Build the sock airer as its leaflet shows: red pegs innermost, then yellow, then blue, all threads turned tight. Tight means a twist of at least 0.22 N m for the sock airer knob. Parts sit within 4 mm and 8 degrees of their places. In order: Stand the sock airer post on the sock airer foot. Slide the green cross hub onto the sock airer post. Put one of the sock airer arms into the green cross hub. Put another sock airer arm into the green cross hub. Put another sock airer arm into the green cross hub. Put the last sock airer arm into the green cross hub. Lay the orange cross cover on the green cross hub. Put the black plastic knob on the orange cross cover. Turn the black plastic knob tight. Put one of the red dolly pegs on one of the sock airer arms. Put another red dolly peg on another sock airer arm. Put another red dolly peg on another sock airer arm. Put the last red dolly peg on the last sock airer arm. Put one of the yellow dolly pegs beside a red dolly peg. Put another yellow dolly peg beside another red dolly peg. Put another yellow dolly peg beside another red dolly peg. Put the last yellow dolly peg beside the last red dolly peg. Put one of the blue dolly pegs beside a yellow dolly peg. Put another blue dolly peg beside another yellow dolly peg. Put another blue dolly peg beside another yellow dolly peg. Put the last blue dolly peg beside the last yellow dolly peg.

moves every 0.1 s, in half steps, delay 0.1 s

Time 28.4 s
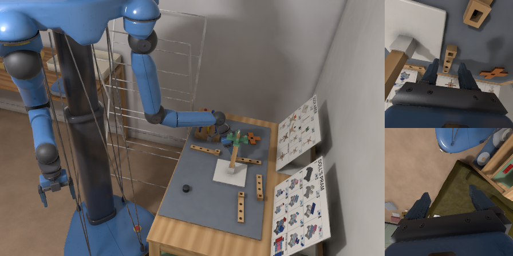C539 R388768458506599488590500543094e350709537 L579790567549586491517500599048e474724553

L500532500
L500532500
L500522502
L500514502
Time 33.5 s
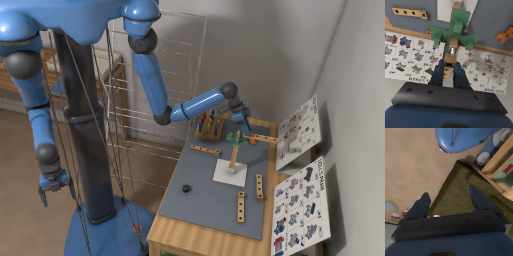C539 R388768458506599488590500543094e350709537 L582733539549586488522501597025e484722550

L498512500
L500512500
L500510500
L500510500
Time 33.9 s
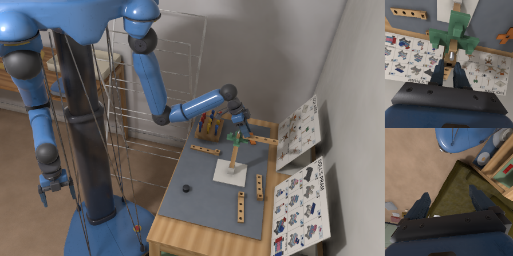C539 R388768458506599488590500543094e350709537 L582735539549586488522501598025e482722550

L500510500
L500508500
L500508500
L500506500500500500511
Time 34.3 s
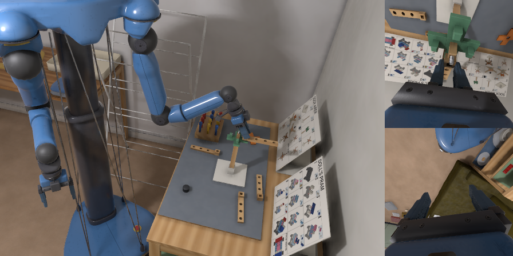C539 R388768458506599488590500543094e350709537 L582738539549586488522501598025e481723550

L498504500
hold
L500500500
hold
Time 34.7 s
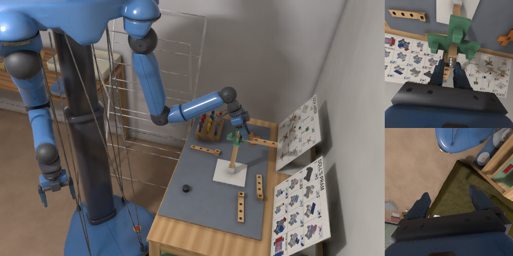C539 R388768458506599488590500543094e350709537 L582738539549586488522501598033e481723550

hold
hold
hold
L500476500
L500452500500498500500
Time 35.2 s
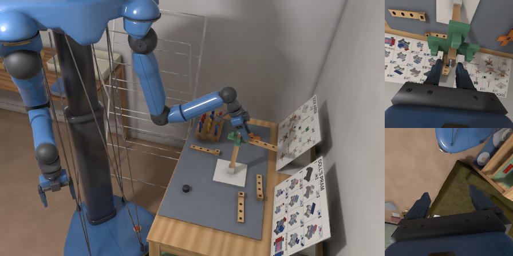C539 R388768458506599488590500543094e350709537 L582738539549586488522501598036e481723550

L508442496500486500500
L516446489500474502500
L519462485500468502500
L521482485500464500512
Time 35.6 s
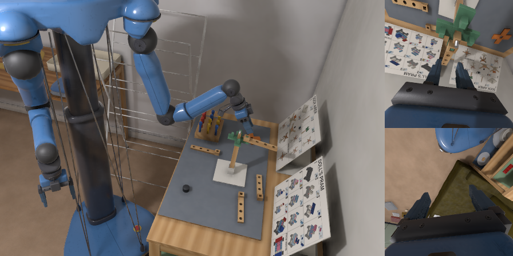C539 R388768458506599487590500543094e350709537 L584726538550587495509501600036e488721548

L521496485500462500500
L519502485500464502500
L519506485500464500500
L519510485500464500500
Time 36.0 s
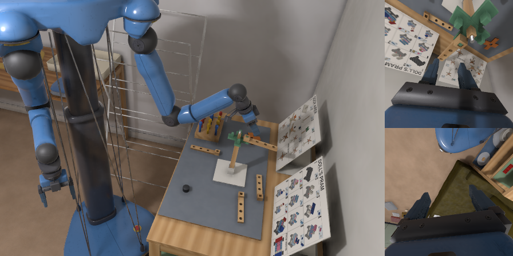C539 R388768458506599488590500543094e350709537 L589726535549587509481501598048e494719544

L519510485500464500500
L517512485500464500500
L517512483502464500500
L517514483502464500500
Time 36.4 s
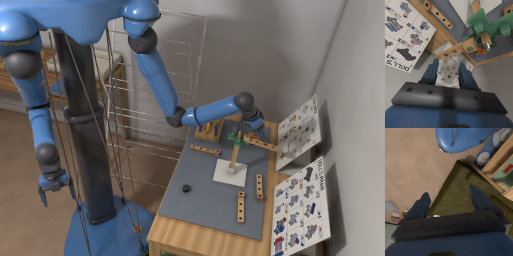C539 R388768458506599488590500543094e350709537 L593728531544587522455500589048e499716540

L517514483500464500500
L519514483498464500500
L517516483500464500500
L515516483500464500500
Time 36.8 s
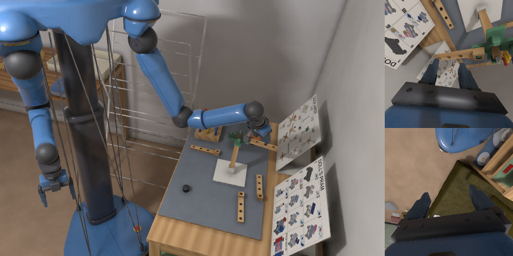C539 R388768458506599488590500543094e350709537 L597732528536587534432500573048e506712535

L517516483500462500500
L517516483500462500500
L515516483500464500500
L515516483500464500500
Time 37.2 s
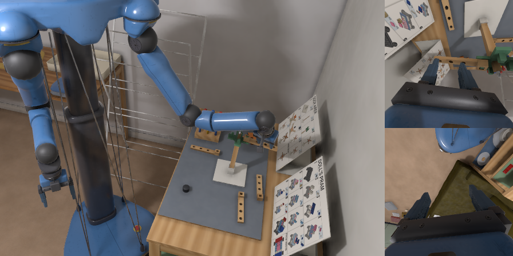C539 R388768458506599488590500543094e350709537 L600736524525587543414500551048e514706529

L515516481500464498500
L515516481500466498500
L511514486498470500500
L509510488498476500500
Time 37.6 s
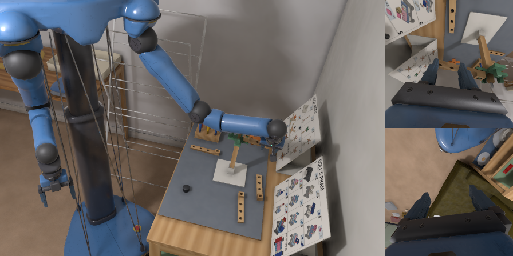C539 R388768458506599488590500543094e350709537 L604739520513587548403500526048e522697524

L508506492500484500500
L504504494500490500500
L500502496500494498500
hold
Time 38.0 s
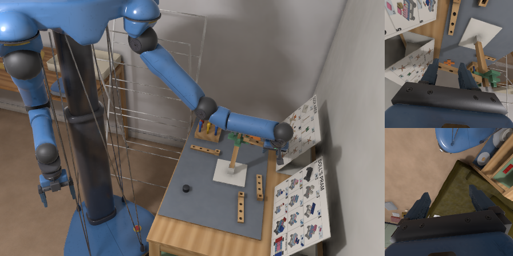C539 R388768458506599488590500543094e350709537 L605741518507587549401500514048e528690522

L500498500
hold
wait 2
R500502500 L500502500
R500510500e500510500 L500510500e502508500
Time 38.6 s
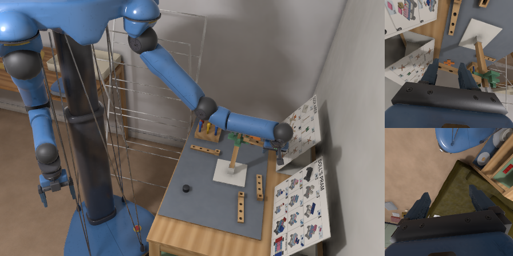C539 R388768458506599488590500543094e350709537 L605741518507587550401500514048e528690522

R500520500e500522500 L500520500e502520500
R500530500e500534500 L500530500e500532500
R500538500e500538500 L500538500e500538500
R500548500e500540500 L500548500e500540500
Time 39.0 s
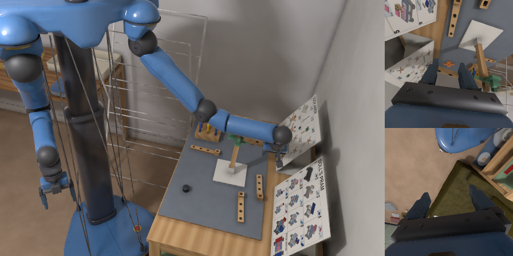C539 R388772458506599488590500543094e350713537 L605745518507587550401500514048e528694522

R500550500e500540500 L500550500e500540500
R500542500e500540500 L500544500e500540500
R500538500e500540500 L500538500e500540500
R498540500e500540500 L500538500e500540500
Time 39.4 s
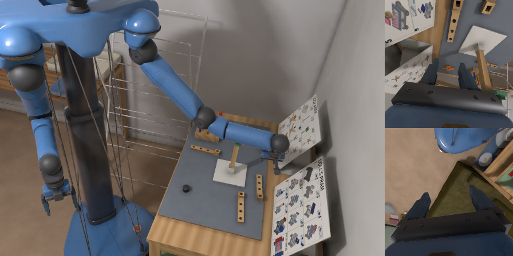C539 R388783458506599488590500543094e350722537 L605756518507587550401500514048e528703522

R498538500e500540500 L500536500e500540500
R500538500e500540500 L500538500e500540500
R500538500e500540500 L500538500e500540500
R500540500e500540500 L500540500e500540500
